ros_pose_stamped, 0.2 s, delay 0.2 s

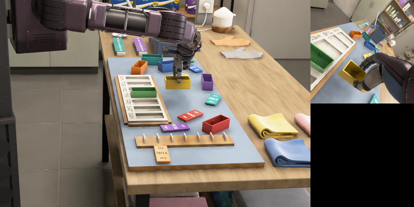R 541 11 103, 1 0 -100, 30 96 0, 35, tips 13 15 105, 20 62 106, 6 63 106, -8 34 48, -18 34 43. Base. Camera -248 -1547 773, 38 83 -41, 92 -39 5
pose: {position: {x: 0.5406, y: 0.0110, z: 0.1031}, orientation: {x: 0.150, y: 0.989, z: -0.001, w: 0.004}}
gripper: {position: 0.0351}
thumb: {thumb_x: 0.0132, thumb_y: 0.0147, thumb_z: 0.1046}
index: {index_x: 0.0197, index_y: 0.0624, index_z: 0.1056}
middle: {middle_x: 0.0057, middle_y: 0.0625, middle_z: 0.1055}
ring: {ring_x: -0.0080, ring_y: 0.0340, ring_z: 0.0478}
little: {little_x: -0.0182, little_y: 0.0343, little_z: 0.0430}
base: {forward: 0.0000, left: 0.0000, turn_left: 0.000}

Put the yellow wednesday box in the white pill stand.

pose: {position: {x: 0.4700, y: 0.0625, z: 0.1099}, orientation: {x: 0.132, y: 0.991, z: -0.002, w: 0.001}}
gripper: {position: 0.0206}
thumb: {thumb_x: 0.0141, thumb_y: 0.0309, thumb_z: 0.1016}
index: {index_x: 0.0188, index_y: 0.0541, index_z: 0.1043}
middle: {middle_x: 0.0054, middle_y: 0.0542, middle_z: 0.1034}
ring: {ring_x: -0.0081, ring_y: 0.0342, ring_z: 0.0477}
little: {little_x: -0.0182, little_y: 0.0353, little_z: 0.0430}
